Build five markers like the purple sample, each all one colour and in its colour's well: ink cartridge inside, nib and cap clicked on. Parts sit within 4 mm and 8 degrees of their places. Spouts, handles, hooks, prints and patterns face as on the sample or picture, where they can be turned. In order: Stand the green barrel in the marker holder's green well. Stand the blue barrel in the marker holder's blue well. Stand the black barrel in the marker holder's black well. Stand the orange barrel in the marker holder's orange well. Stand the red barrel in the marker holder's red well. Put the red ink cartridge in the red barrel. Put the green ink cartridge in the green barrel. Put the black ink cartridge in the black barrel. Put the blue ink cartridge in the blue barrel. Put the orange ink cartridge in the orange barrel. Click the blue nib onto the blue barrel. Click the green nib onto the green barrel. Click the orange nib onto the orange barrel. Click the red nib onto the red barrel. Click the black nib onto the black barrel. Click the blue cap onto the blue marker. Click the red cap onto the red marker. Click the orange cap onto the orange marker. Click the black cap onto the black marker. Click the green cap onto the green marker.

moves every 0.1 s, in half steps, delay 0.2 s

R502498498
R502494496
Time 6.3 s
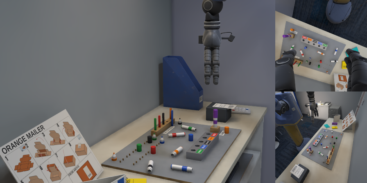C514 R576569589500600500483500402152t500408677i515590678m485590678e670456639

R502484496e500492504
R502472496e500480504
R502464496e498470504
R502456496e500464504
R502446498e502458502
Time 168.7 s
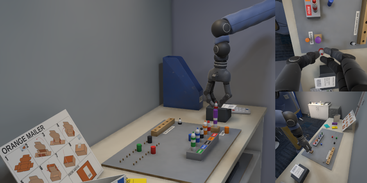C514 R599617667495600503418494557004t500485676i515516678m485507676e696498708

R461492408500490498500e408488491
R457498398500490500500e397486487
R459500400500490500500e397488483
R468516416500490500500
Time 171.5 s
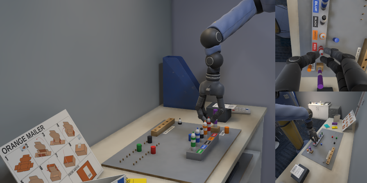C514 R583627631495600502411494545004t500485676i515516678m485507676e653499702

R502512496t500512495i500487495m500492497
R502514496t500512495
R502518498t500510496i500486495
R502520498t500508497i500491497m500501500
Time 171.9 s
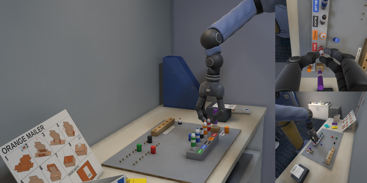C514 R583628630495600502411494545000t500487675i515516677m485502674e653500702

R502520498t500504499i500493499m500504502
R502516498t500502500i500494499m500506502
R500502498
R502490498i500493499m500501501
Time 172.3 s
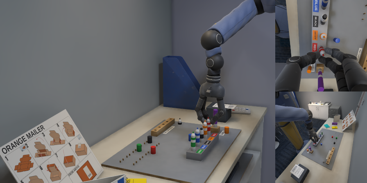C514 R583629630494600502411494545001t500487675i515520678m485502675e654500702

R502488498t500502499i500498499m500498499
R502488496t500500499i500501500
R502492496t500498500i500504500m500500499
Rt500496500i500504500m500503500
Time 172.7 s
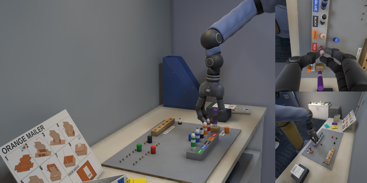C514 R583628631495600502411494545003t500486675i515519678m485506676e654500702

Rt500494501i500506500m500508501
Rt500492501m500515502
Rt500493501i500501500m500515502
hold
